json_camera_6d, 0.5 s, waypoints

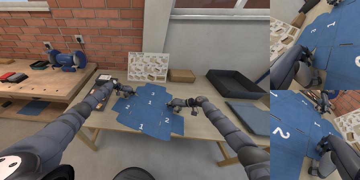R 300 160 734, -15 66 74, -84 -48 26, 17, tips 17 25 105, 17 70 108, 6 43 74, -10 40 66, -22 39 60. L -42 58 843, 16 68 71, -93 34 -11, 17, tips 16 -25 106, 17 -69 107, 6 -43 74, -10 -40 66, -21 -39 60. Base. Head 11 43. Camera 616, 0 -73 -68
{"right": {"position": [0.300, 0.160, 0.734], "rotation": [-0.529, 0.580, -0.619, -0.836, -0.482, 0.263], "gripper": 0.017, "thumb": [0.017, 0.025, 0.105], "index": [0.017, 0.070, 0.108], "middle": [0.006, 0.043, 0.074], "ring": [-0.010, 0.040, 0.066], "little": [-0.022, 0.039, 0.060]}, "left": {"position": [-0.042, 0.058, 0.843], "rotation": [0.318, 0.648, -0.692, -0.934, 0.340, -0.111], "gripper": 0.017, "thumb": [0.016, -0.025, 0.106], "index": [0.017, -0.069, 0.107], "middle": [0.006, -0.043, 0.074], "ring": [-0.010, -0.040, 0.066], "little": [-0.021, -0.039, 0.060]}, "base": [0.000, 0.000, 0.000], "head": [0.200, 0.751]}

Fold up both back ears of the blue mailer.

{"right": {"position": [0.291, 0.176, 0.720], "rotation": [-0.514, 0.587, -0.626, -0.845, -0.471, 0.252], "gripper": 0.018, "thumb": [0.018, 0.023, 0.108], "index": [0.017, 0.070, 0.108], "middle": [0.006, 0.044, 0.074], "ring": [-0.010, 0.040, 0.066], "little": [-0.021, 0.039, 0.060]}, "left": {"position": [-0.053, 0.078, 0.824], "rotation": [0.292, 0.654, -0.698, -0.942, 0.321, -0.094], "gripper": 0.017, "thumb": [0.017, -0.024, 0.107], "index": [0.017, -0.069, 0.108], "middle": [0.006, -0.043, 0.074], "ring": [-0.010, -0.040, 0.067], "little": [-0.021, -0.040, 0.060]}, "base": [0.000, 0.000, 0.000], "head": [0.200, 0.751]}
